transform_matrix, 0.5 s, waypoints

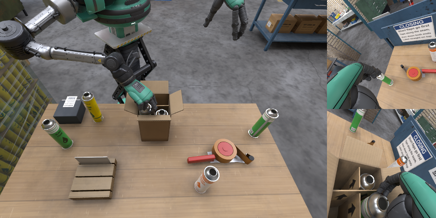R 447 -277 249, 2 -2 -100, 97 24 1, 47, tips 14 12 124, 24 74 126, 6 75 125, -10 43 56, -22 42 51. L 553 -7 521, 0 0 -100, -100 0 0, 96, tips 15 12 123, 21 -106 124, 4 -106 125, -13 -107 122, -28 -104 102. Base. Camera 783 -551 784, -40 47 -78, 73 68 3
right matrix: -0.243 0.970 0.016 0.447 0.970 0.243 -0.017 -0.277 -0.020 0.011 -1.000 0.249; gripper: 0.047; thumb: 0.014 0.012 0.124; index: 0.024 0.074 0.126; middle: 0.006 0.075 0.125; ring: -0.010 0.043 0.056; little: -0.022 0.042 0.051
left matrix: 0.000 -1.000 -0.002 0.553 -1.000 0.000 0.001 -0.007 -0.001 0.002 -1.000 0.521; gripper: 0.096; thumb: 0.015 0.012 0.123; index: 0.021 -0.106 0.124; middle: 0.004 -0.106 0.125; ring: -0.013 -0.107 0.122; little: -0.028 -0.104 0.102
base: 0.000 0.000 0.000

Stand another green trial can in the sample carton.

right matrix: -0.243 0.970 0.016 0.443 0.970 0.243 -0.017 -0.279 -0.020 0.012 -1.000 0.250; gripper: 0.055; thumb: 0.014 0.008 0.124; index: 0.023 0.080 0.126; middle: 0.006 0.080 0.125; ring: -0.011 0.044 0.055
left matrix: 0.000 -1.000 -0.002 0.552 -1.000 0.000 0.001 -0.008 -0.001 0.002 -1.000 0.521
